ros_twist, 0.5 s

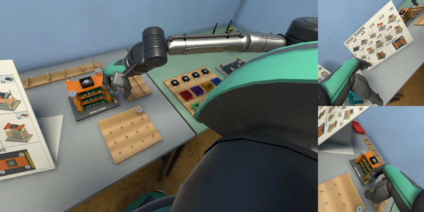R 417 -233 117, 3 -1 -100, 96 27 3, 31, tips 15 24 124, 23 70 125, 6 70 125, -10 40 66, -22 39 60. L 383 372 213, 0 0 -100, -88 48 0, 96, tips 15 12 123, 21 -106 124, 4 -106 125, -13 -107 122, -28 -104 102. Base. Head -46 46. Camera 112 -58 483, 38 -50 -78, -71 -70 9

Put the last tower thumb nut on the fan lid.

right_twist: {linear: {x: -0.070, y: -0.083, z: -0.094}, angular: {x: -0.01, y: 0.00, z: 0.61}}
right_gripper: {position: 0.031}
right_thumb: {thumb_x: 0.000, thumb_y: 0.000, thumb_z: 0.000}
right_index: {index_x: 0.000, index_y: 0.000, index_z: 0.000}
right_middle: {middle_x: 0.000, middle_y: 0.000, middle_z: 0.000}
right_ring: {ring_x: 0.000, ring_y: 0.000, ring_z: 0.000}
right_little: {little_x: 0.000, little_y: 0.000, little_z: 0.000}
left_twist: {linear: {x: 0.000, y: 0.000, z: 0.000}, angular: {x: 0.00, y: 0.00, z: 0.00}}
left_gripper: {position: 0.096}
left_thumb: {thumb_x: 0.000, thumb_y: 0.000, thumb_z: 0.000}
left_index: {index_x: 0.000, index_y: 0.000, index_z: 0.000}
left_middle: {middle_x: 0.000, middle_y: 0.000, middle_z: 0.000}
left_ring: {ring_x: 0.000, ring_y: 0.000, ring_z: 0.000}
left_little: {little_x: 0.000, little_y: 0.000, little_z: 0.000}
cmd_vel: {linear: {x: 0.000, y: 0.000}, angular: {z: 0.000}}
head: {pan: 0.00, tilt: 0.00}
